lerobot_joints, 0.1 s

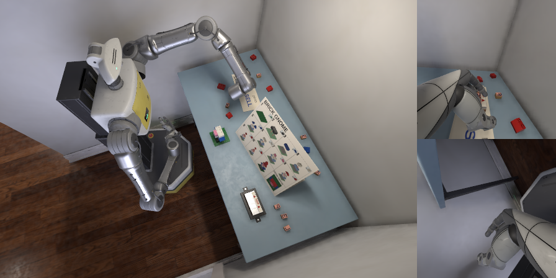R joints 6 36 -74 108 -76 33 -125, 141 90 719, -55 76 34, 21 52 -83, 26, tips 14 21 134, 16 81 135, 7 47 80, -11 44 71. L joints 105 30 -121 79 -106 88 15, 719 215 875, 69 23 -68, 32 -95 0, 32, tips 13 -17 134, 16 -84 135, 7 -47 80, -11 -43 71. Torso joints 622. Base. Camera 472 -629 1959, -3 41 -91, 100 -4 -5
{"right_j1.pos": 6.1, "right_j2.pos": 36.4, "right_j3.pos": -74.0, "right_j4.pos": 108.2, "right_j5.pos": -75.6, "right_j6.pos": 33.4, "right_j7.pos": -124.8, "right_grip.pos": 25, "right_thumb_x.pos": 13.8, "right_thumb_y.pos": 21.2, "right_thumb_z.pos": 133.9, "right_index_x.pos": 16.1, "right_index_y.pos": 80.6, "right_index_z.pos": 135.2, "right_middle_x.pos": 6.5, "right_middle_y.pos": 46.5, "right_middle_z.pos": 79.8, "right_ring_x.pos": -10.7, "right_ring_y.pos": 43.6, "right_ring_z.pos": 70.9, "left_j1.pos": 104.6, "left_j2.pos": 30.2, "left_j3.pos": -120.7, "left_j4.pos": 79.0, "left_j5.pos": -106.3, "left_j6.pos": 88.2, "left_j7.pos": 15.3, "left_grip.pos": 31, "left_thumb_x.pos": 13.1, "left_thumb_y.pos": -17.4, "left_thumb_z.pos": 134.1, "left_index_x.pos": 16.0, "left_index_y.pos": -83.9, "left_index_z.pos": 135.4, "left_middle_x.pos": 6.7, "left_middle_y.pos": -46.9, "left_middle_z.pos": 80.1, "left_ring_x.pos": -10.9, "left_ring_y.pos": -43.2, "left_ring_z.pos": 70.9, "t1.pos": 621.9, "forward.pos": 0.0, "left.pos": 0.0, "turn_left.pos": 0.0}

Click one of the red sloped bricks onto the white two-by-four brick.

{"right_j1.pos": 6.1, "right_j2.pos": 36.4, "right_j3.pos": -74.0, "right_j4.pos": 108.2, "right_j5.pos": -75.6, "right_j6.pos": 33.4, "right_j7.pos": -124.9, "right_grip.pos": 25, "right_thumb_x.pos": 13.9, "right_thumb_y.pos": 21.4, "right_thumb_z.pos": 133.8, "right_index_x.pos": 16.0, "right_index_y.pos": 80.6, "right_index_z.pos": 135.2, "right_middle_x.pos": 6.5, "right_middle_y.pos": 46.7, "right_middle_z.pos": 80.0, "right_ring_x.pos": -10.8, "right_ring_y.pos": 43.6, "right_ring_z.pos": 70.6, "left_j1.pos": 100.9, "left_j2.pos": 26.5, "left_j3.pos": -120.4, "left_j4.pos": 68.3, "left_j5.pos": -107.4, "left_j6.pos": 85.8, "left_j7.pos": 10.3, "left_grip.pos": 31, "left_thumb_x.pos": 12.8, "left_thumb_y.pos": -17.4, "left_thumb_z.pos": 134.1, "left_index_x.pos": 15.8, "left_index_y.pos": -83.7, "left_index_z.pos": 135.4, "left_middle_x.pos": 6.7, "left_middle_y.pos": -47.0, "left_middle_z.pos": 80.2, "left_ring_x.pos": -11.0, "left_ring_y.pos": -43.6, "left_ring_z.pos": 70.4, "t1.pos": 621.9, "forward.pos": 0.0, "left.pos": 0.0, "turn_left.pos": 0.0}
